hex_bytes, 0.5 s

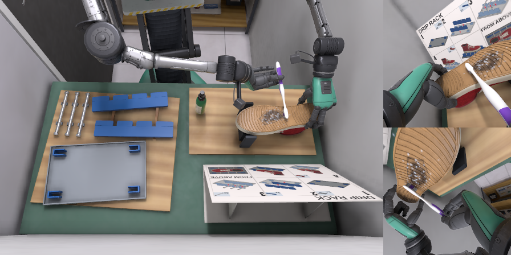R 302 732 453, 99 1 16, -4 98 18, 5, tips 14 34 125, 19 54 126, 4 53 125, -13 52 122, -28 50 109. L 397 785 355, -9 98 -18, -15 17 97, 70, tips 15 -6 125, 24 -91 126, 6 -91 125, -10 -43 56, -22 -42 51. Base. Camera 911, 2 93 36, 100 -3 0

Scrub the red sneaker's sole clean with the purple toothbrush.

74B93C7FD800800800FFF80080080080080E8018008008008037E97F18008008008008008008008008006BB800800800800800800800800800800800800800800800800800800
